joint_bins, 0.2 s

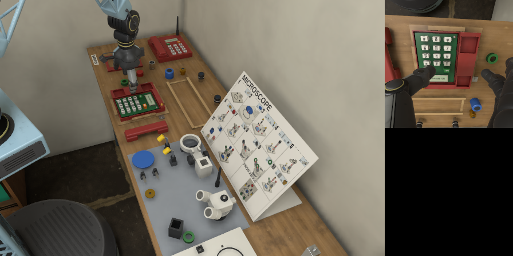R joints 8 31 16 123 -13 28 -49, 594 64 118, 1 4 -100, 39 92 3, 92, tips 0 -39 176, 30 112 167, 0 76 175, -30 112 166. Torso joints 492. Base. Camera 21 -802 933, 51 46 -72, 70 -71 5

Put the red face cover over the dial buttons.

107 137 122 112 125 136 146 164 128 128 128 128 128 128 128 131 128 128 128 128 128 128 128 128
